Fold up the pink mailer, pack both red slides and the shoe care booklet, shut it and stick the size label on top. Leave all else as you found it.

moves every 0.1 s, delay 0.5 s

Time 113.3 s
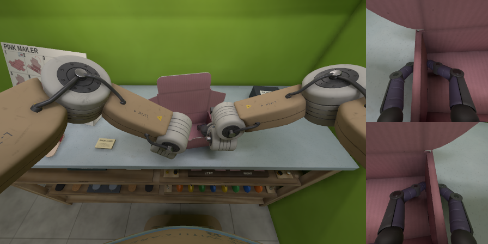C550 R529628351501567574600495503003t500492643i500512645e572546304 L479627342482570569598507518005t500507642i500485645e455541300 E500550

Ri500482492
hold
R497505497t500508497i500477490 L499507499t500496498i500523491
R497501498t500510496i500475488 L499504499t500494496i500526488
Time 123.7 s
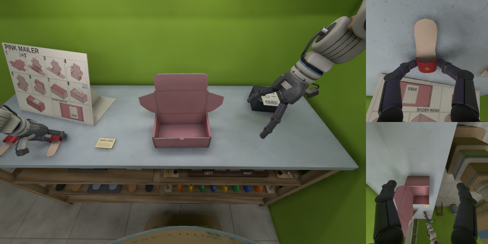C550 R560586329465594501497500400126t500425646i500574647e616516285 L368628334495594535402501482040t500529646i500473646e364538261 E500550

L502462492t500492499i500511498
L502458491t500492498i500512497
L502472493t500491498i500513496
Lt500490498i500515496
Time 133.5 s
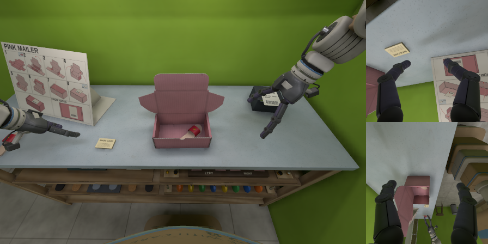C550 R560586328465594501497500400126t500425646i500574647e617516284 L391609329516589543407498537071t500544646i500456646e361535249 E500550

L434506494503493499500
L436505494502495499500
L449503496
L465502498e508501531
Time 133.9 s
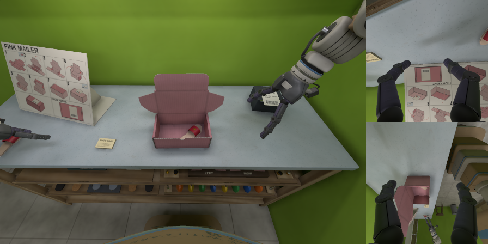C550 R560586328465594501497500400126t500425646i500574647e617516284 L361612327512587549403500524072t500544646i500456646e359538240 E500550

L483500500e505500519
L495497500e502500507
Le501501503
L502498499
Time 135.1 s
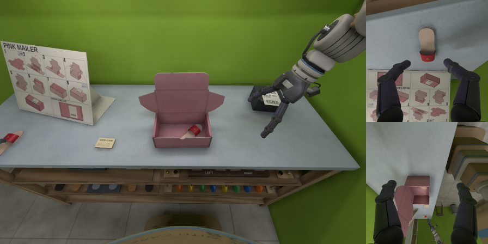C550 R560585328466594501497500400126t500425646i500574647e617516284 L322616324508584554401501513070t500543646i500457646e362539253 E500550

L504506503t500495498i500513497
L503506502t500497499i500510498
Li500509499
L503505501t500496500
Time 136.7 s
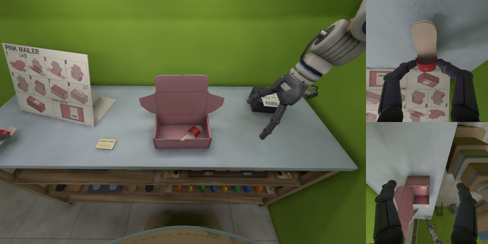C550 R560587328465594501497500400126t500425646i500574647e617517284 L321617330506584554401500511040t500528646i500471646e364541259 E500550

L503497499t500486496i500520494
L504496499
L504496499
hold
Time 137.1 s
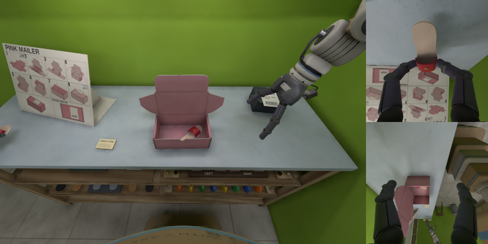C550 R560587328466594501497499400126t500425646i500574647e617517284 L321615329506584554401500511039t500527646i500471646e364540258 E500550

hold
L517494498500502500500
L534490498499505501500
L549486498497507502500
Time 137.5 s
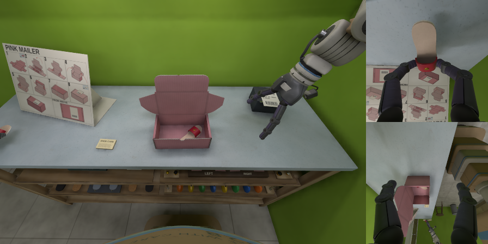C550 R560587328465594501497500400126t500425646i500574647e617517284 L322614329506584553401500511039t500527646i500472646e363539257 E500550

L558484499496509502500
L563483499497510502500
L563483499497510501500
L564483499496510501500
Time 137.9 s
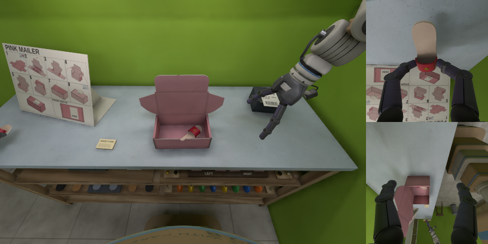C550 R560587328466594501497499400126t500425646i500574647e617517284 L324614329507584553401501512039t500527646i500472646e362538255 E500550

L562485500496510501500
L564488501497510501500
L565492502497509500500
L564495503497509500500
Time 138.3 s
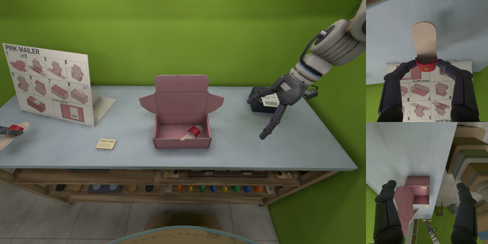C550 R560587328465594501497499400126t500425646i500574647e617517284 L347608329510587549403497523039t500527646i500472646e359536244 E500550

L564496504497510501500
L564497505497510500500e515485537
L564497505497510500500
L564497505497510500500
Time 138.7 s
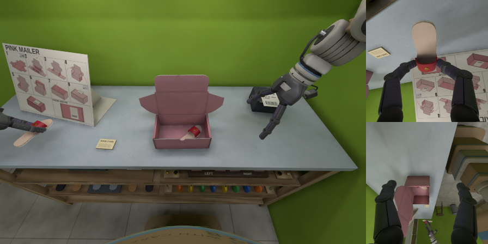C550 R560587328466594501497499400126t500425646i500574647e617517285 L373603330513589544407496537039t500527646i500472646e360535245 E500550

L564498505497510500500
L563498504498510500500
L563497504498510500500
L562497505498509500500e540490539
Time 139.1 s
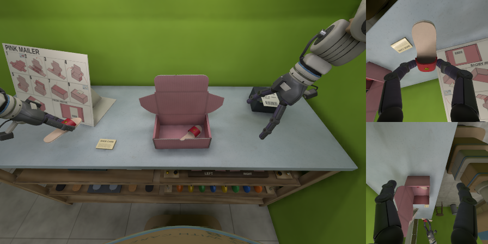C550 R560587328466594501497500400126t500425646i500574647e617517284 L400601332517591538413496549039t500527646i500472646e364530257 E500550

L562498505498509500500e545491537
L563497504499507500500e546494533
L564497504e550497530
L563497504500501499500e553498526
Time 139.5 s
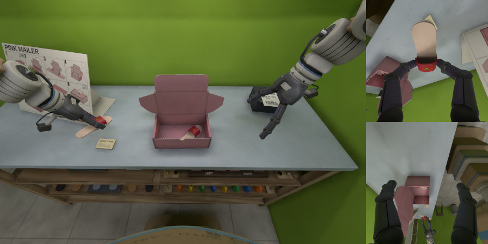C550 R560587328466594501497500400126t500425646i500574647e617517284 L427601334521593531421498561039t500527646i500472646e375525275 E500550

L561500505e553500521
L560505507
L558513508
L542530508
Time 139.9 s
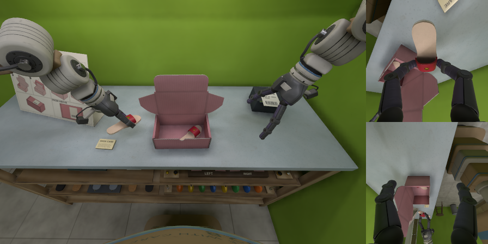C550 R560587328465594501497500400126t500425646i500574647e617517284 L454601336524594526429499571039t500527646i500472646e392521290 E500550

L523545507
L508546504
L500537501
L497527500
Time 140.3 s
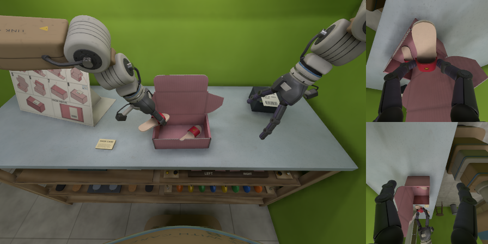C550 R560587328465594501497500400126t500425646i500574647e617517284 L480601339525594525430500571039t500527646i500472646e416521300 E500550

L498519499
L498510499
L498506499
hold
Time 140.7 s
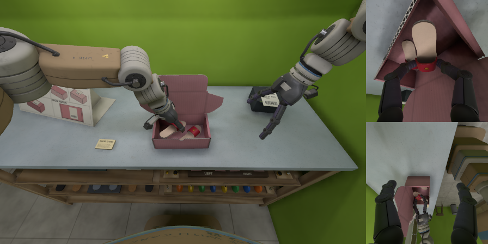C551 R560587328465594501497500400126t500425646i500574647e616517284 L493618342525594524430500571039t500527646i500472646e429532303 E500550

hold
hold
hold
hold
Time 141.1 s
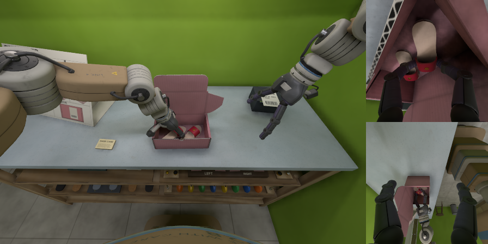C550 R560587328465594501497500400126t500425646i500574647e617517284 L493627342525593525430500571039t500527646i500472646e430539303 E500550

L498499499
L496500499
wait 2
L498500499
hold
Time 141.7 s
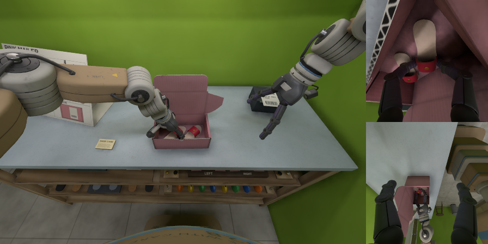C550 R560587328465594501497499400126t500425646i500574647e616517284 L493628343525593525430500571039t500527646i500472646e430539304 E500550

Lt500488497i500518495
Lt500495499i500508499
Lt500501500i500499500
Lt500503500i500498500
Lt500505500i500496500
Lt500510500i500492500
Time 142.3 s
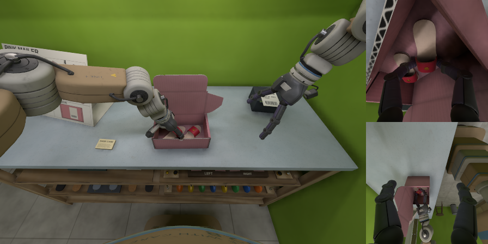C550 R560587328465594501497500400126t500425646i500574647e616517284 L492628343525593525430500571040t500527646i500471647e429539304 E500550

Li500491500
Lt500505500i500491500
Li500493500
Li500495500
hold
L499498499
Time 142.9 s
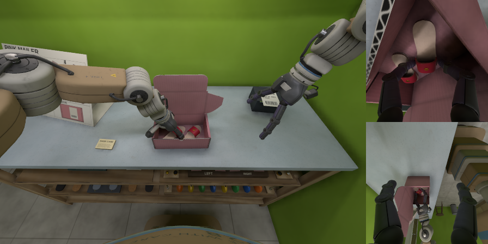C550 R560587328465594501497499400126t500425646i500574647e616517284 L492628343525593525430500571051t500535646i500467646e430539304 E500550

L499496499
L499489498i500500501
L499480497i500503500e500484500
L498469497i500504500e497478500
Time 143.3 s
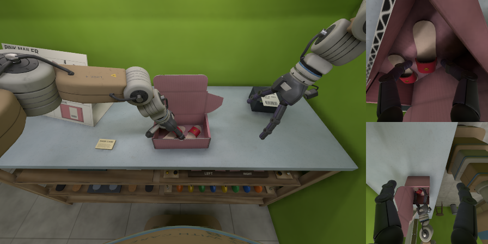C550 R560587328465594501497500400126t500425646i500574647e617517284 L492628343525593525430500571061t500538646i500460646e430539304 E500550

L496460496i500504500
L496468496
L498485497
hold
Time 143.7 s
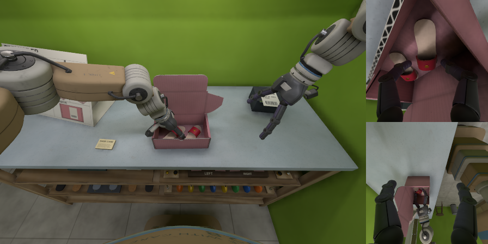C551 R560587328465594501497499400126t500425646i500574647e617517284 L492625342525593525430500571062t500538646i500459647e429538303 E500550

hold
L491486493
L480474488
L462473487500504501500
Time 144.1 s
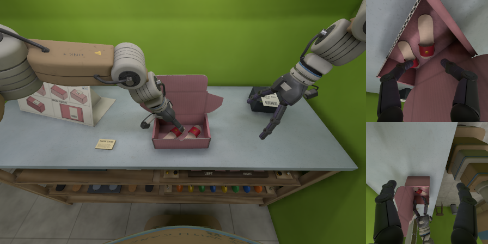C550 R560587328465594501497500400126t500425646i500574647e617517284 L491613341525593526430499571058t500538646i500463647e427529303 E500550

L452481488499508501500
L464489492
hold
hold
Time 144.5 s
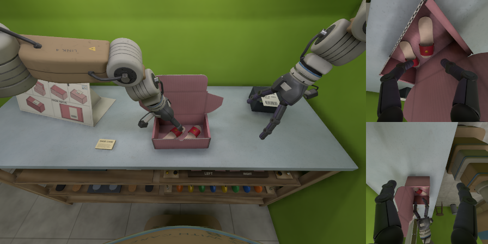C551 R560587328465594501497499400126t500425646i500574647e616517284 L489609340525593526430499571058t500538646i500463647e425528302 E500550

L500499499
hold
Lt500505502i500494501
Lt500518504i500483503
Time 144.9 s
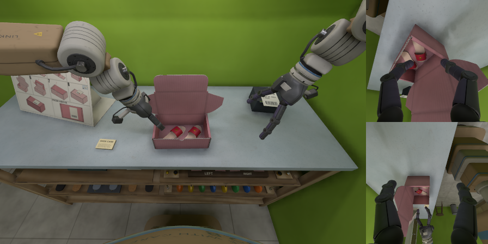C550 R560587328465594501497500400126t500425646i500574647e617517284 L475603336526594523435499576058t500538646i500463647e410522299 E500550

Lt500529502i500471502
Lt500527499i500469499
Lt500519497
Lt500510497
